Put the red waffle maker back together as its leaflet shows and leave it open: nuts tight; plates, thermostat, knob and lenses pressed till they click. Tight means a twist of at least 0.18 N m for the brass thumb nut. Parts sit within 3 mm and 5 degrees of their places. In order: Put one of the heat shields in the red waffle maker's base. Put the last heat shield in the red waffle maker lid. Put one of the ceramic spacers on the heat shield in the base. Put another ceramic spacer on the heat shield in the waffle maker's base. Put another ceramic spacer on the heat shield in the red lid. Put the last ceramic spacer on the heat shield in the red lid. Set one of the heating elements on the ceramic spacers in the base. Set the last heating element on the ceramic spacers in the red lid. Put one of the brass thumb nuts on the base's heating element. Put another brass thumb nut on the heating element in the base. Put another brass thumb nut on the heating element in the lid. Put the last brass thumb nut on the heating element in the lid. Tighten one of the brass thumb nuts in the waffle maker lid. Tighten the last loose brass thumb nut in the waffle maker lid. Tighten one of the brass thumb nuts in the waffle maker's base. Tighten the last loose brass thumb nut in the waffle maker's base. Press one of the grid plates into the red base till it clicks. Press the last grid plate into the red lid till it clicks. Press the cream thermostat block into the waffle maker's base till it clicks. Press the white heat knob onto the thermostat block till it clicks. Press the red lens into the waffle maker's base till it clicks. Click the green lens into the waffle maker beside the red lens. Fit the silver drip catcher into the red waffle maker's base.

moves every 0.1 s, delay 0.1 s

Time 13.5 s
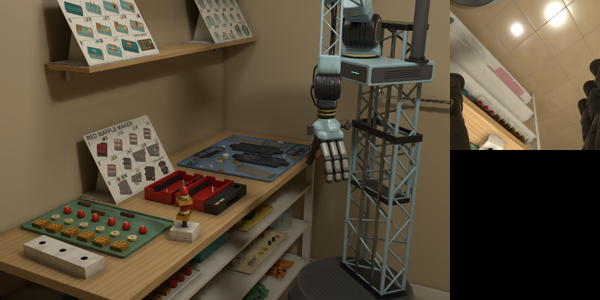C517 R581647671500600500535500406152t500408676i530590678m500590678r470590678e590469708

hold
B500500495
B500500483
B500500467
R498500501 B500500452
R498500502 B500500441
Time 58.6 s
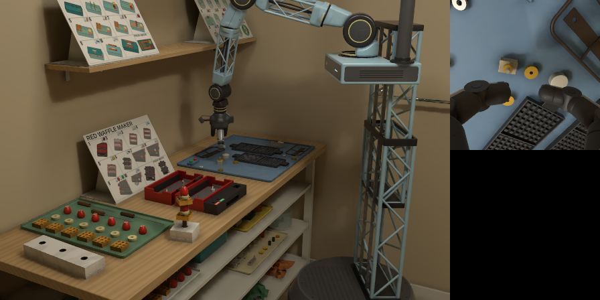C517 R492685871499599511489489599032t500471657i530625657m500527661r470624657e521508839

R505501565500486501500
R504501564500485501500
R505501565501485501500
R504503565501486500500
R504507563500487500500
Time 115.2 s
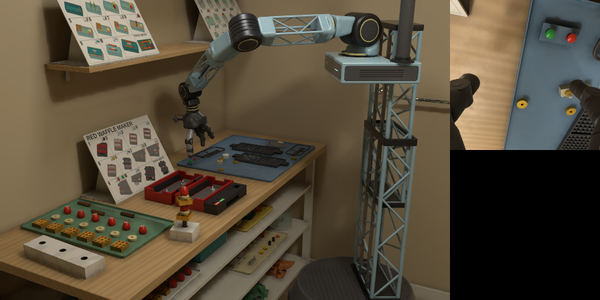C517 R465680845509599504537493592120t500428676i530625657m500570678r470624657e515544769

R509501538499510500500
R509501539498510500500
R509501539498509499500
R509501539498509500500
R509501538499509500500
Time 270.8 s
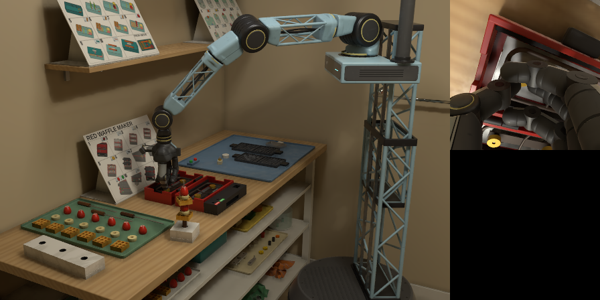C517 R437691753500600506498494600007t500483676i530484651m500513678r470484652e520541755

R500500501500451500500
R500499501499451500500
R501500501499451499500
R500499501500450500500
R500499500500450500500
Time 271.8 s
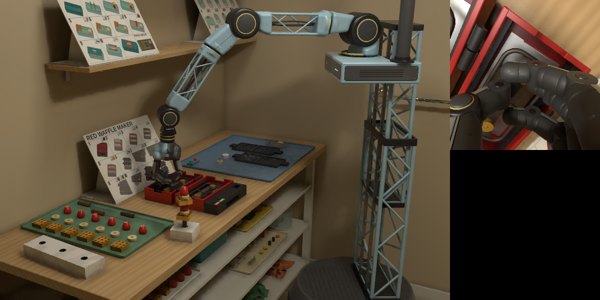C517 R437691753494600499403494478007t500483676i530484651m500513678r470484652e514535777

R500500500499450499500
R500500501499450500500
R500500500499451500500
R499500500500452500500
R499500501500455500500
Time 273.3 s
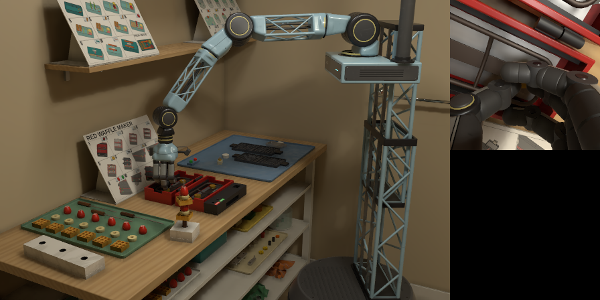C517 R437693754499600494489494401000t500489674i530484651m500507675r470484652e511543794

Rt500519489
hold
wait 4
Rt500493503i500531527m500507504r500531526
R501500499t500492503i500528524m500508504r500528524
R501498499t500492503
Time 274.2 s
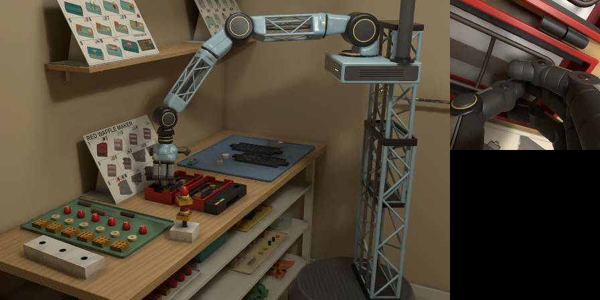C517 R437693754499600494489493401000t500487674i530504673m500510676r470504672e511543794

R501496500i500511506r500511506
R500492499m500506502
R500488499m500502501
R500488499t500501500m500499500
R501490499
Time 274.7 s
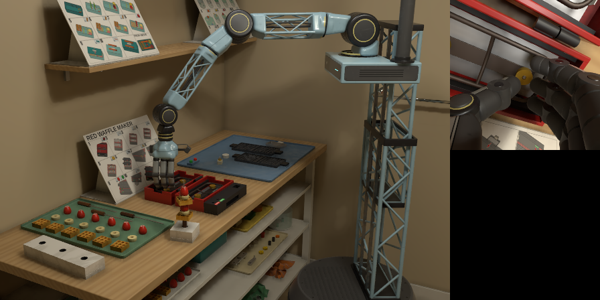C517 R437688753499600494489493401011t500482676i530515678m500516679r470515678e511539794

R501495499
hold
hold
Rt500499500i500489495r500489495
Ri500483492r500483492
Ri500483492r500483492
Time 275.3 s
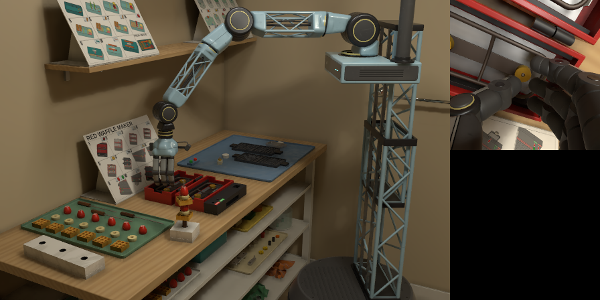C517 R437687753499600494489494401009t500483676i530509676m500515678r470510676e511537794

Ri500486492r500485492
Ri500490493r500490493
Ri500493494r500493494
Ri500495494r500496494
Ri500496495r500496495
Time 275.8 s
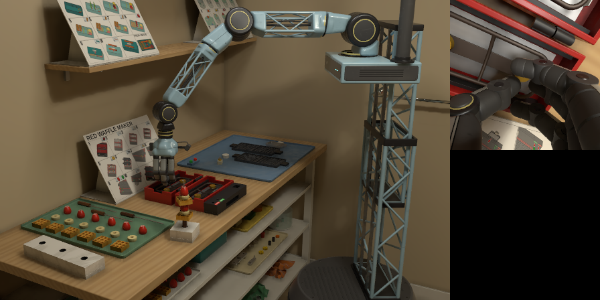C517 R437687753499600494489494401009t500483676i530491664m500515678r470490664e511537794

Ri500497495r500497495
Ri500497495r500497495
Ri500497495r500497495
Ri500498495r500498495
R500501500i500498495r500498495
R500510500
R500518501i500499498
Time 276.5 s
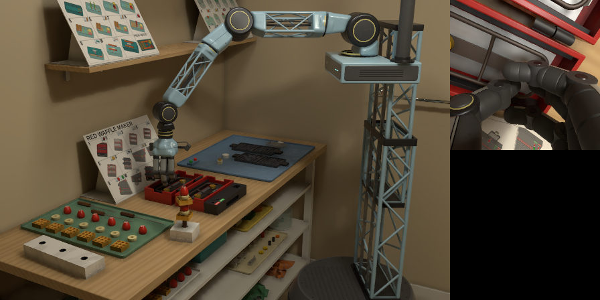C517 R437688753499600494489494401009t500482676i530484653m500515678r470484653e511539794

R501518501
R500510500500500500500
R501504500
Rm500501500
hold
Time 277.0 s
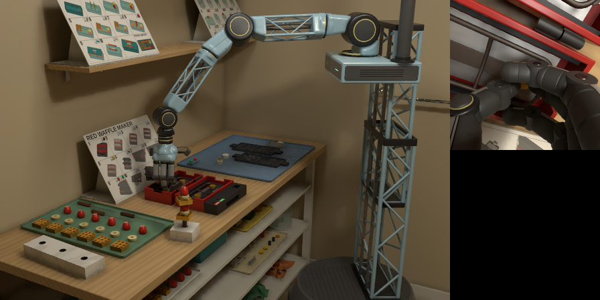C517 R437693753499600494489494401009t500482676i530484652m500515678r470484652e511543794

hold
Rt500523490m500483493
Rt500524488m500483492
Rt500521490m500484493
Rt500519490m500483492
Rm500482492
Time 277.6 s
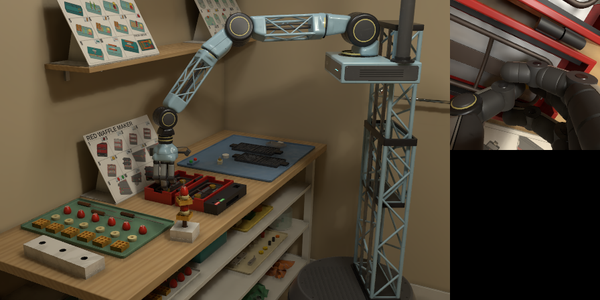C517 R437693753499600494489494401003t500489674i530484652m500515677r470484652e511543794

hold
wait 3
R501503500501512500500
R502504501501525500500
R502504501500537500500
R502504500500545499500
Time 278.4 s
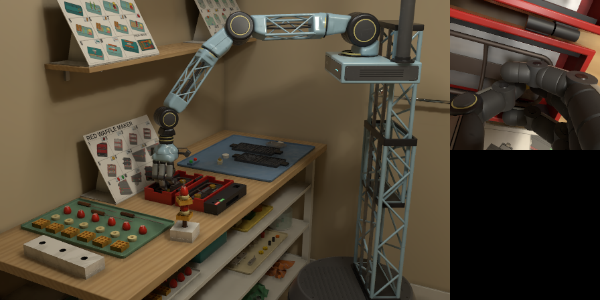C517 R437693754497600494460493408004t500489673i530484652m500516677r470484652e511541791

R502504499501549499500
R502504499501549499500
R502504498501550500500
R502504498501551500500
R501504498501552500500
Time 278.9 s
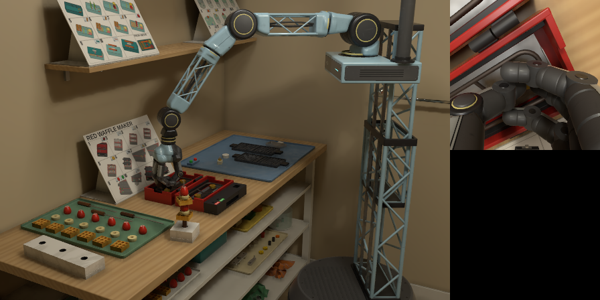C517 R438693753494600498405493471004t500490673i530484652m500517677r470484652e514537777

R501504498501551499500
R501504498500544499500
R500504499500535500500
R500504500500529500500
R500504500501527500500
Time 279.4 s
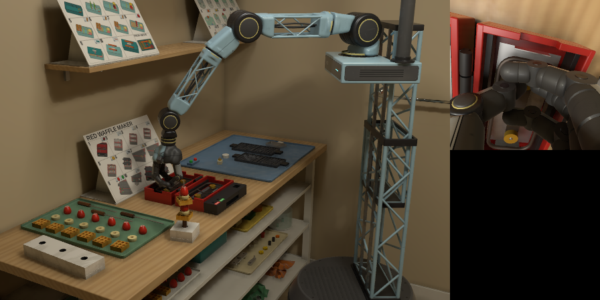C517 R438693752494600502409494540003t500491673i530484652m500517677r470484652e516538766

R500504500501527499500
R500504500500527500500
R500504500500527500500
R500504500500527500500
R500504500500522499500
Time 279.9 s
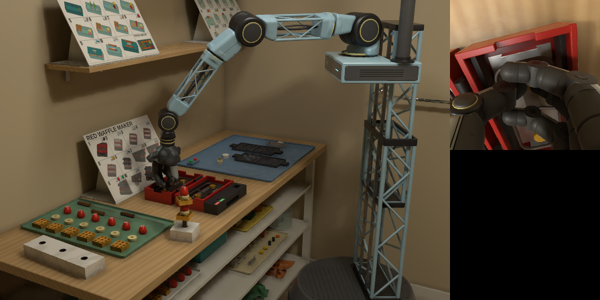C517 R438693752496600505436494576003t500491673i530484652m500517677r470484652e519540759

R500504501500515500500
R500500501500497500500
hold
R500501501
hold
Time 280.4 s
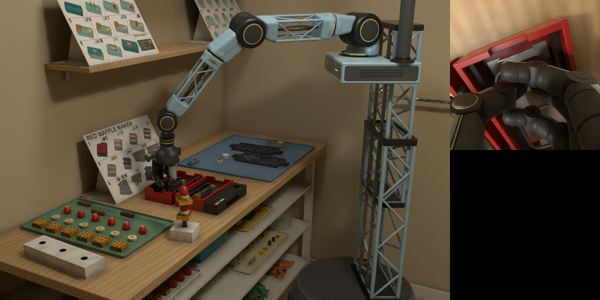C517 R438693752496600505439494579003t500491673i530484652m500517678r470484652e519540758

hold
R501503501500507500500
R501504501500514500500
R501504501500516499500
R501504501500513499500
R502504501500508500500
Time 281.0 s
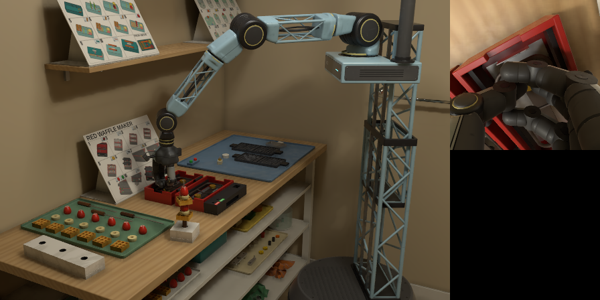C517 R437693752497600506452494587004t500491673i530484652m500518678r470484652e520542756

R502504502500504500500
hold
hold
Rt500493503i500531526m500501500r500531526
R502503502t500496502i500534526m500499500r500534526
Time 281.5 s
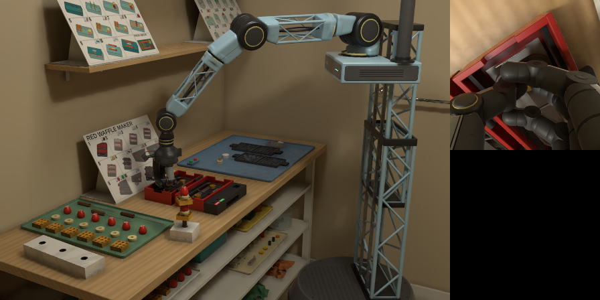C517 R437693752496600506456493589004t500491673i530489659m500518678r470489659e520542756

R502501501t500499501i500527518m500498499r500527518
R502497501500499499500i500510504r500510504
R503489500500493499500m500498500
R504481498500484499500t500494502i500503503r500500501
R507477496500471500500m500499501
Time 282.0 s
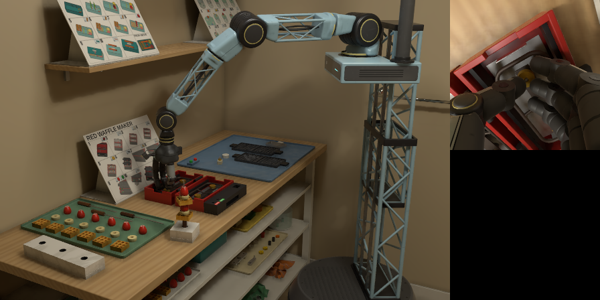C517 R438689752497600505447494584004t500489674i530515677m500516677r470516677e520536757

R509481496500461500500i500500501
R511488496500454499500
R511495496500451499500
R511499495500451499500
R511500495500451499500t500499500
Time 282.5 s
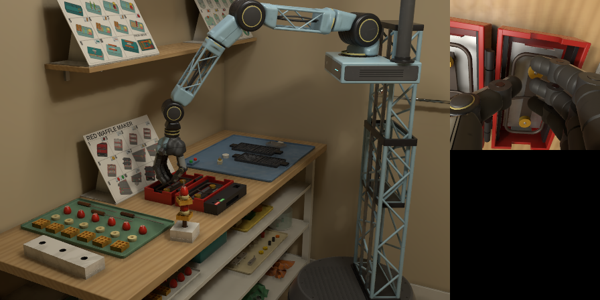C517 R444684749494600502402494521009t500484676i530515678m500515678r470515678e518525765

R511500495499451499500
R511500495499450500500
R510500495499450500500
R511500495500451499500
R510500495500451499500
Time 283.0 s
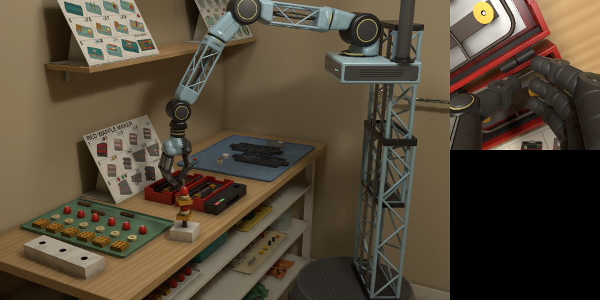C517 R449684746495600497422494438009t500483676i530515678m500515678r470515678e515523778

R511500495499451499500
R511500495499451500500
R511500495499450500500
R510500494500450500500
R510500495500451499500
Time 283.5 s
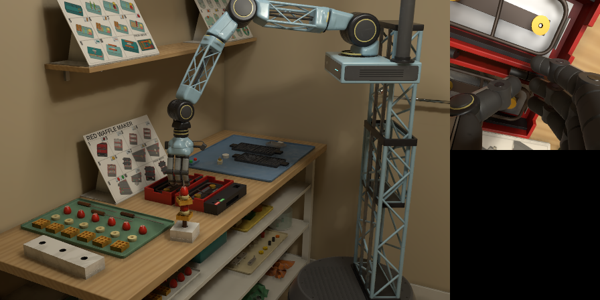C517 R454684744499600494499494400009t500483676i530515678m500515678r470515678e513525790

R511500494500451499500
R511500495499451500500
R511501494499450500500
R511500494500450500500
R510500494500451500500
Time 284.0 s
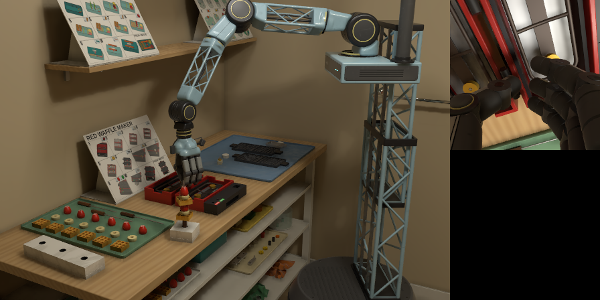C517 R460684741504600496577494436009t500483676i530515678m500515678r470515678e512529797

R511500494500451499500
R511501494500451499500e499512511
R511502494499450500500e499510509
R510503494499450500500e499510505
R511505494500451500500
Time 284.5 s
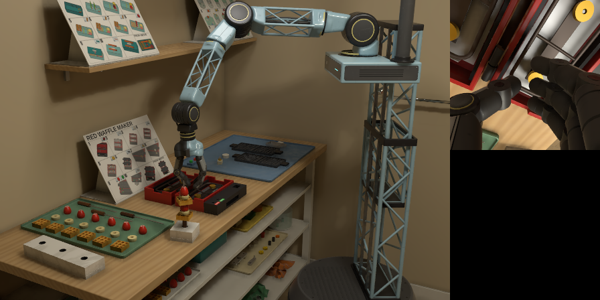C517 R465684738506600501598494519009t500483676i530515678m500515678r470515678e511534801

R511506494500454500500
R510507495500457500500
R508505496500467500500
R505504497500477500500
R503502499500488500500
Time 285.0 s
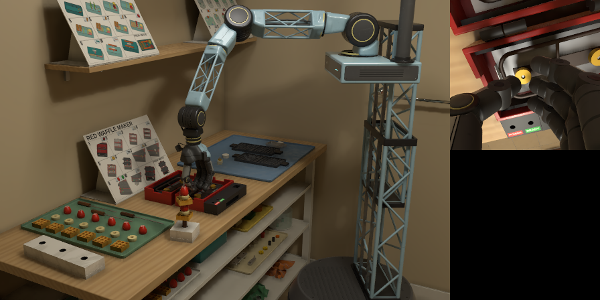C517 R469687735504600505566494575009t500483676i530515678m500515678r470515678e511537801

hold
hold
hold
Ri500483492r500483492
hold
Ri500483492r500483492
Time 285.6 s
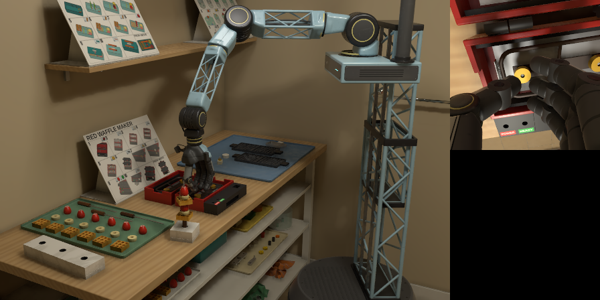C517 R470687735504600505563494577009t500483676i530507675m500515678r470507674e511537801

Ri500488492r500487492
Ri500491493r500490493
Ri500494494r500494494
Ri500495494r500496494
Ri500496494r500497495
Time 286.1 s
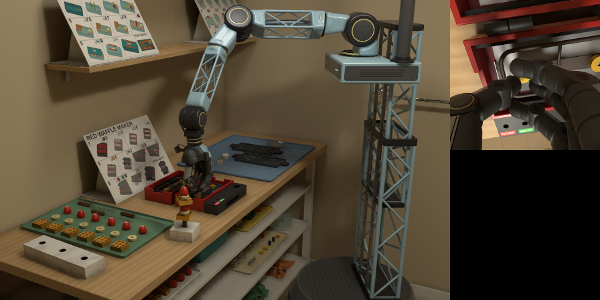C517 R470687735504600505563494577009t500483676i530490664m500515678r470490663e511537801

Ri500497494r500497494
Ri500497494r500497494
Ri500497494r500497494
Ri500498495r500498495
R500500500
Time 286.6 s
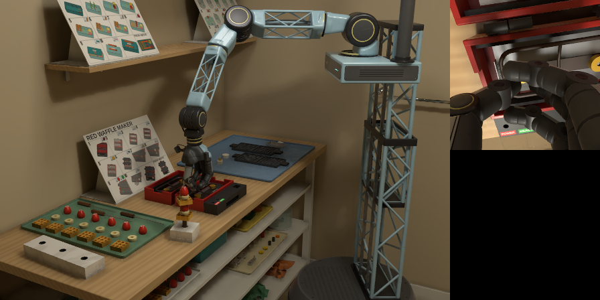C517 R470687735504600505563494577009t500483676i530484652m500515678r470484652e511537801

R499504499
R499509499
R500512500
R500511500
R500509500500503500500
R500507500500507500500e500508502
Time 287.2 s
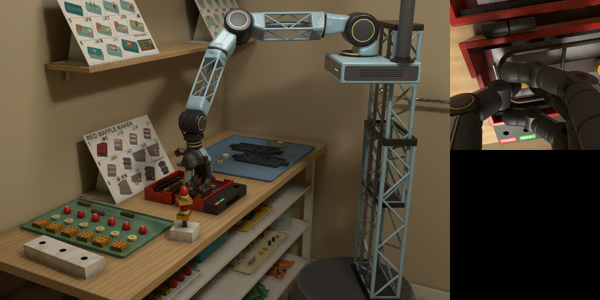C517 R469692735504600505563493577009t500483676i530484652m500515678r470484651e511541799

R500505501500516500500
R500505501500526500500m500499500
R500505501500538500500
R500505501500545500500
R500505501500548500500
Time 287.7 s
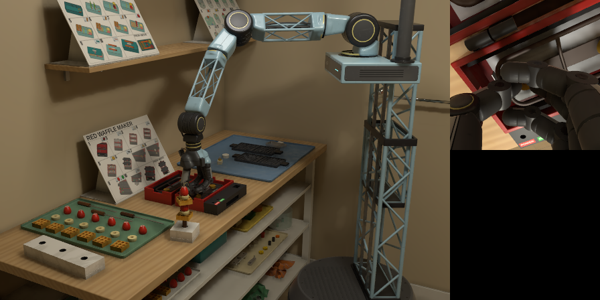C517 R469692735506600503590494543009t500484675i530484652m500516678r470484651e511540798

R500505501500549500500
R500505500501550500500e501494494
R501505500501550500500e501493492
R501505500500549500500e501491488
R500505500500549500500e502489486
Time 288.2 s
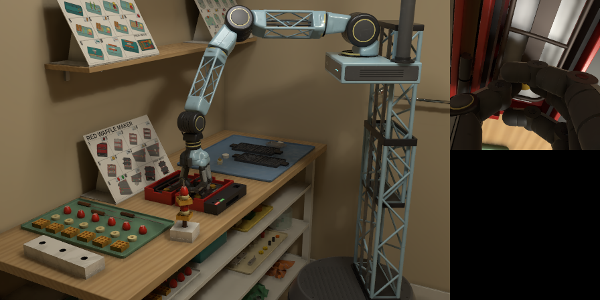C517 R469692735506600498591494460009t500484675i530484652m500516678r470484651e511535794

R500505500500549500500
R500505500500549500500
R501505500501550500500
R501505500501551500500
R500505500500551500500
